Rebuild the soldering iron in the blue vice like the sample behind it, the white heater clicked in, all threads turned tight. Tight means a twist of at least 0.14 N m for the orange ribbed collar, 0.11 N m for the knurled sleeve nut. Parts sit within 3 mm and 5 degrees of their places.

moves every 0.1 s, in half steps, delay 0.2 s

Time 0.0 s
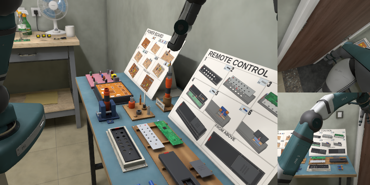C524 R520514310500600500583500444096t515488623i521606624m504606625e428500368

hold
B495500500
B483500500
B467500500
B454500500
B447500500
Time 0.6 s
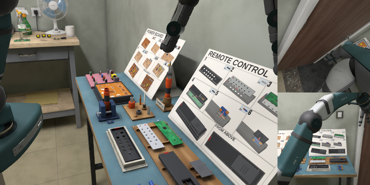C524 R513514310500600500583500444096t515488623i521606624m504606625e421500368

B448500500
B455500500
B468500500
B484500500
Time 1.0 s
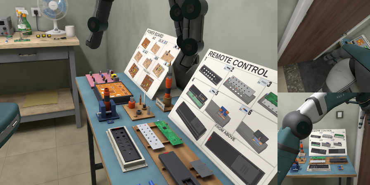C524 R491514310500600500583500443096t515488623i521606624m504606625e400500368

hold
hold
hold
hold
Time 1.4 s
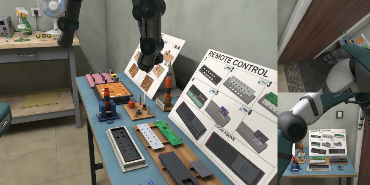C524 R488514310500600500583500444096t515488623i521606624m504606625e396500368

hold
hold
hold
hold
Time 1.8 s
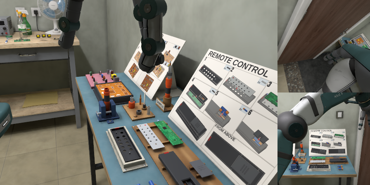C524 R488514310500600500583500444096t515488623i522605624m504606625e396500368

hold
Ri501500500m501500500
Ri502500500
Rm502500500
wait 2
Ri501500500
hold
R500500502t500503501i501496501m500496500
R503512527500496500500t500511501i500485501m500488500
R504526560500490500500t500511501m500488500
R505536587500486500500t500513500i500489500m500488500
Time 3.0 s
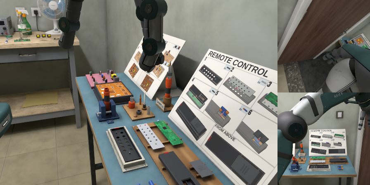C524 R488515311500600500583500444095t515491624i524600626m506602625e394499370

R505542597500484500500t500511500i500489500m500488500
R508546600500482500500t500512500i500488500m500488500
R509546604500482500500t500513500i500489500m500488500
R509544606500482500500t500512500i500488500m500488500
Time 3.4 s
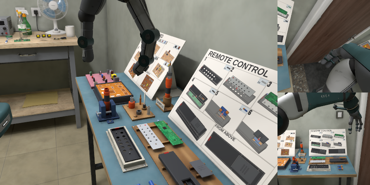C524 R489524331500600499589500455063t515507624i524583626m506586625e385492381

R509544606502482500500t500511500i500488500m500488500
R509544606502480500500t500510500i500489500m500488500
R509544606500480500500t500509500i500494500m500495500
R507544606500480500500t500503500i500497500m500495500
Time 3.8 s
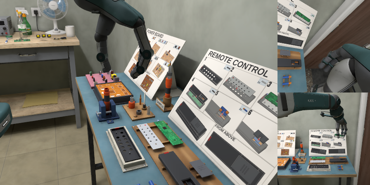C524 R490534352500600500595500468035t515520625i524569626m506572625e378489388

R509546606502480500500t500504500
R509546606502480500500t500501499i500498499
R509546606500478500500t500507499i500496499m500496499
R508544608500478500500t500502500i500499500m500499500
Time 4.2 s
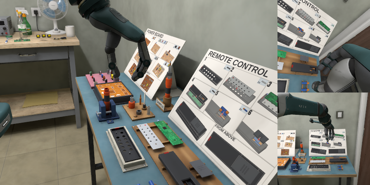C524 R491543374500600500598500482026t515525624i524566625m506567625e375488391

R508544610502478500500t500506499i500498500m500497499
R508546608502478500500t500499500i500502500m500501500
R506546608502478500500i500502500
R506546608502480500500t500497501
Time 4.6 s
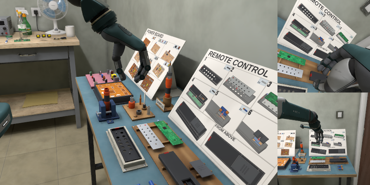C524 R493554398500600499600500501020t515530624i524564625m506565625e376489394

R508544608502480498500
R508546608500480498500
R506546608500480500500
R507546606500480500500
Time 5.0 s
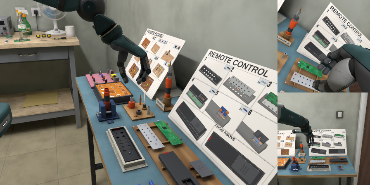C524 R494563417500600500599500514024t515527624i524566625m506566625e381490398

R507544606500480500500
R505540597502482500500
R503534582502486500500
R504520552502492498500
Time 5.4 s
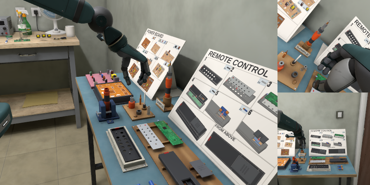C524 R496572438499600499596501528024t515527625i524566625m506566625e388493404

R501508523
hold
hold
R519520518500498500500
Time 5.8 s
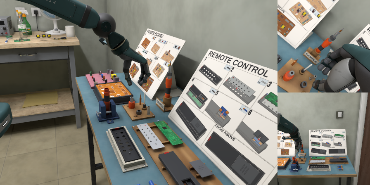C524 R496575445500600500595500531024t515527625i524566625m506566625e390494406

R538542532500496500500
R547558538500496500500
R542562535
R524566521500498498500
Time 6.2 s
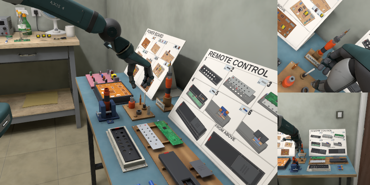C524 R504584451500600500594500534024t515527625i524566625m506566625e399499410

R509570508
R500566500
R500558500
R500538500
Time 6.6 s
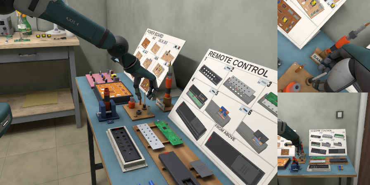C524 R506598453500600500594500534024t515527625i524566625m506566625e406504413

R498514500500500500500
hold
R500498500t500506500i500496500m500496500
hold
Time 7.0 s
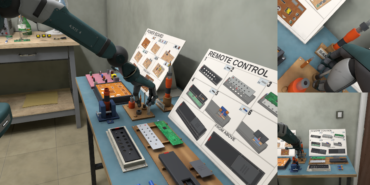C524 R506602453500600500594500534024t515527625i524566625m506566625e408505413

Rt500506500i500495500m500496500
Rt500505500i500495500m500496500
Rt500505500i500495500m500496500
Rt500505500i500495500m500496500
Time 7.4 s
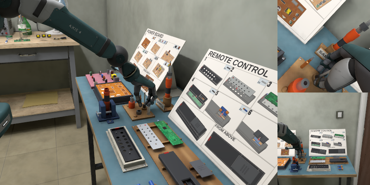C524 R506602453500600500594500534011t515534625i524560625m506561625e408505413

Rt500505500i500495500m500495500
Ri500495500m500495500
Rt500500499i500494500m501500500
Rt500509497i499497499m500498498
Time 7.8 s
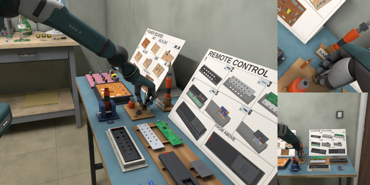C524 R506601453500600500594500534005t515537625i524556626m506557626e408505413

Rt501517494i498495497m500495497
Rt502523491i498493496m499491495
Rt502520492i498492496
Ri498491496m499490495
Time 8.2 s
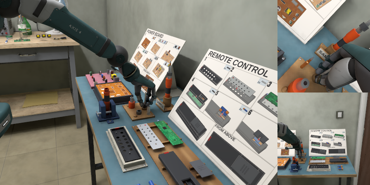C524 R506602453500600500594500534002t515540624i524555625m506558625e408505413

hold
Rm500491496
hold
R500496500
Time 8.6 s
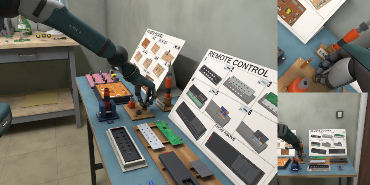C524 R506602453500600500594500534001t515540624i524555625m506557625e408505413

R500480500
R498460500
R487436495
R471424490
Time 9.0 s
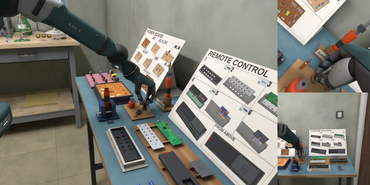C524 R506597453500600500594500534000t515541624i525555625m506558625e406504413

R449424481
R431434476
R424436472
R420440471
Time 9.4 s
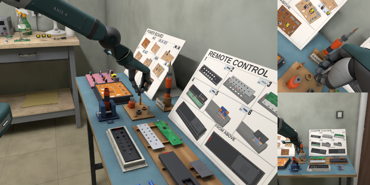C524 R496582450501600500594499534000t515541624i525555625m506558625e393495408

R414454470
R411470467
R418488471
R433502476
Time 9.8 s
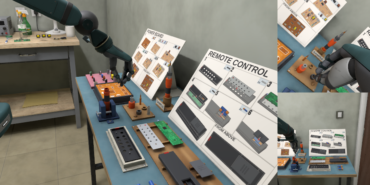C524 R478572443501600500594499534000t515541624i525555625m506558625e374488401

R462508486
R487504495
hold
hold
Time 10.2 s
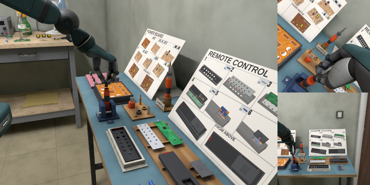C524 R469572440501600500594499534000t515541624i525555625m506558625e366487398

R496502497505500487500
R495506495509502475500
R493510494508502481500
R498514498
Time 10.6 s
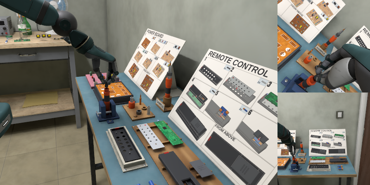C524 R469573439509600503594490534000t515541624i525555625m506558625e363487397

hold
R500504500
hold
hold
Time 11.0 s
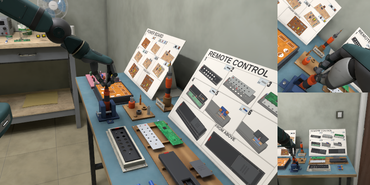C524 R468575439512599505593487533000t515541624i525555625m506558625e362487397

R500506500
R500514500
R500516500
R500514500
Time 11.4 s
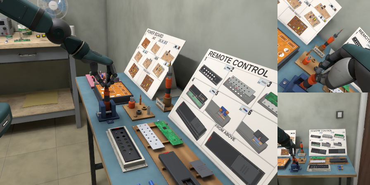C524 R468577439512599505593487533000t515541624i525555625m506557625e363487397

R500516500
R500520500
hold
R500518500
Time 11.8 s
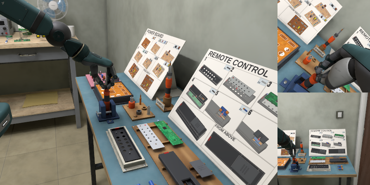C524 R468577439513599505593486533000t515541623i525555625m506557625e364487397

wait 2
R500506500
R500494500
R500494500
hold
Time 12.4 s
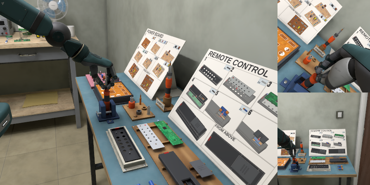C524 R468577439512599505593487533000t515541623i525555625m506558625e363487397

hold
R500498500
R500500500t501513495i498493498m500493497
Rt500505498i499498499m500498499
Rt500499500i500501500m500501500
Rt500497500i500503500m500503500
Rt500495500i500505500m500505500
Rt500489500i500509500m500509500
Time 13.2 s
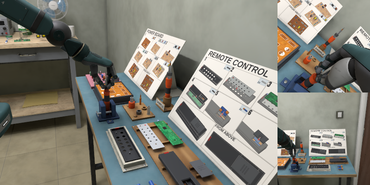C524 R468577439512599505593487533003t515539624i525556625m506559625e363487397

Ri499510500m500510500
Ri499507500m500504500
Ri499502500m500499500
Ri500499500
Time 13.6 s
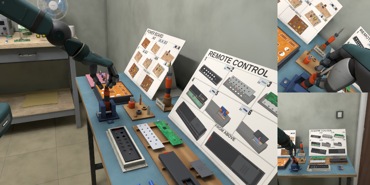C524 R468577439512599505593487533022t515530624i524565625m506568625e363487397

hold
hold
R500460500t500498500i500502500m500501500
R502424502
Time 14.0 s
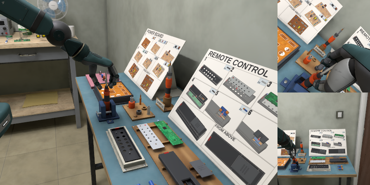C524 R468577439512599505593487533022t515528624i524566625m506566625e363487397

R513418509503504505500
R531438519503508513500m500501500
R553476531506512522500
R563510540507516524500
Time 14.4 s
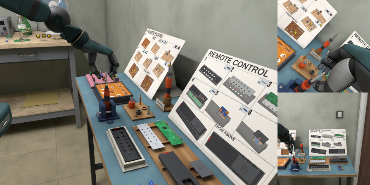C524 R471562441508599506595490531026t515526624i524568625m506567625e362487397

R567548542506514522500
R561576541505510515500
R552592535503504507500
R543598531
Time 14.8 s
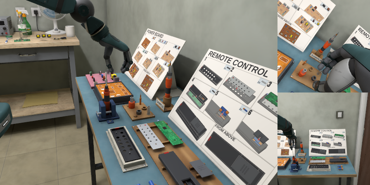C524 R483568449494599509597504522026t515526624i524568625m506567625e382491404

R536590526500498498500
R529576520
R516544511
hold
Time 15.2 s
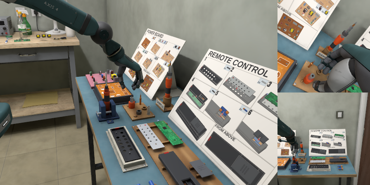C524 R492587455492599510597506522026t515526624i524568625m506567625e395497410

R498500498500500498500
hold
R500504500
R500524500
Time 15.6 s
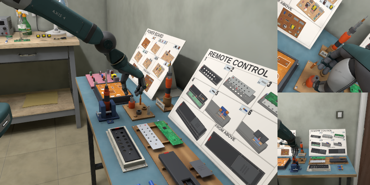C524 R493591456492599510597505522026t515526624i524568625m506567625e396498411

R500544500
R502536498
hold
hold
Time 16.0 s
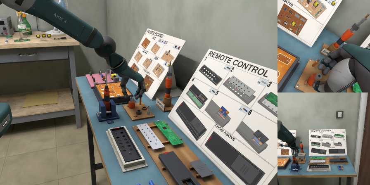C524 R493597456492599510597505522026t515526624i524568625m506567625e399499412

Rt500503500i500496500m500495500
hold
Rt500503501i500496500m500495500
Rt500503501i500496500m500495500
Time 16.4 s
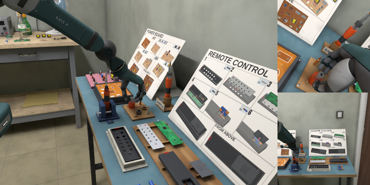C524 R493597456493599510597505522023t515528624i524566625m506565625e399499412

Rt500503500i500496500m500495500
Rt500505500i500496500m500495500
Rt500505500i500496500m500495500
Rt500504500i500496500m500495500
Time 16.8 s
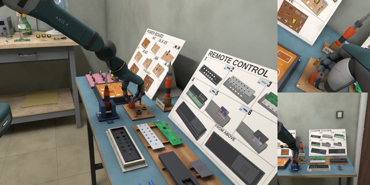C524 R493597456493599510597505522014t515531624i524561625m506559625e399499412

Rt500505500i500496500m500495500
Rt500500499i500495500m500500499
Ri500497500m500501499
Rt500506498i499498499m500496498
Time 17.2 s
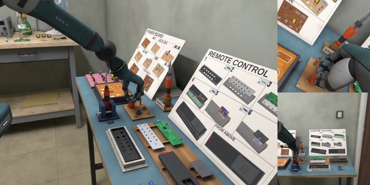C524 R493597456493599510597505522007t515534625i524557625m506555626e399499412

Rt501512497i498498498m500494498
Rt501511498i499498499
Rt501511497i499497499
Ri499496499
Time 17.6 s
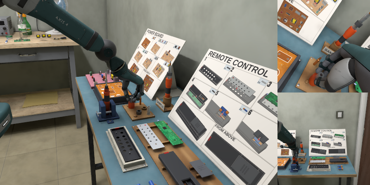C524 R493597456493599510597505522006t515535624i524556625m507555625e399499412

Rt501509497m499494497
Rm499493497
hold
R498498502
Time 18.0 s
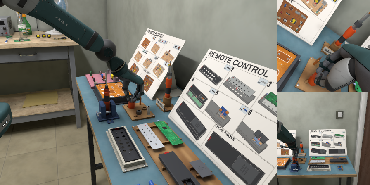C524 R493597456493599510597505522006t515536624i524557625m506556626e399499412

R498480500
R500456500
R496424497
R491406494
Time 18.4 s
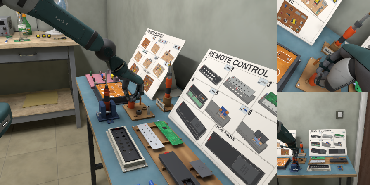C524 R493595456493599510597505522005t516536624i524557625m506555625e397498411

R477398485
R464402474500502500500
R457404469t500510497i499495498
R452406466500502500500t500511497i499494498m500494497
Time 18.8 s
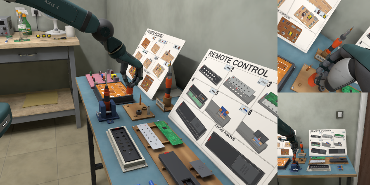C524 R489575454493599510598505522005t516536624i524557625m506554625e386492406

R448414463500504502500t500513496m500493497
R445424460500504502500
R441454457500504502500
R443490458500504502500t500512496m499492496
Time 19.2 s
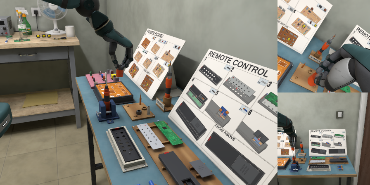C524 R479556446494599511598504519005t516536624i524557625m506555626e371488400

R465522472
R490536490t500510497i499495498m499493496
R500528498t499509497m500494497
R500510498500500500500t499508497i499496498
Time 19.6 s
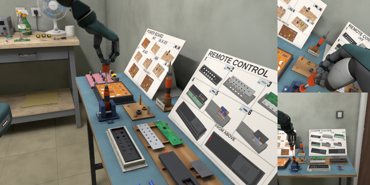C524 R470556439493599511598505517004t515536624i524557625m506554625e363487397

hold
R500500500
hold
R500502500497494495500
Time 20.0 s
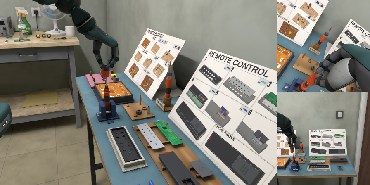C524 R470557439494599511599505517005t515535624i524556625m506554625e363487397

R500502500494488491500
R498502502494484489500
R498504502494486489500
R498510502495492493500
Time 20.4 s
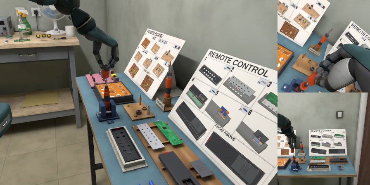C524 R470558439497600508597501522005t515535624i524556625m506554625e362487397

R500512500
R500510500
R500504500500500500500
hold
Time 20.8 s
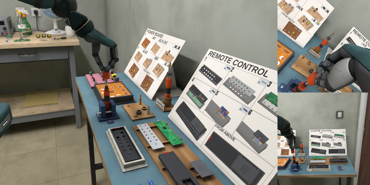C524 R470560439501600505596497527005t515535624i524556625m506554625e362487396

hold
R500528500
R498554500
R500546500
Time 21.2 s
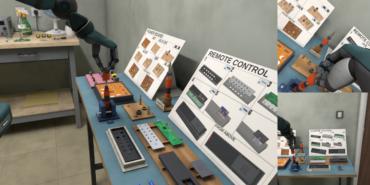C524 R470562439501600505596497527005t515535624i524556625m506554625e362487397

R500522500
R500510500
R502506500
R502504502
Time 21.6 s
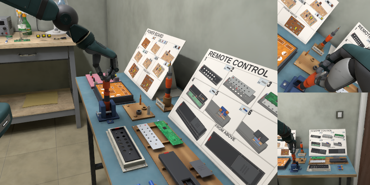C524 R470569439501600505596497527005t515535624i524556625m506554625e364487397

hold
R496502499
hold
R498500498
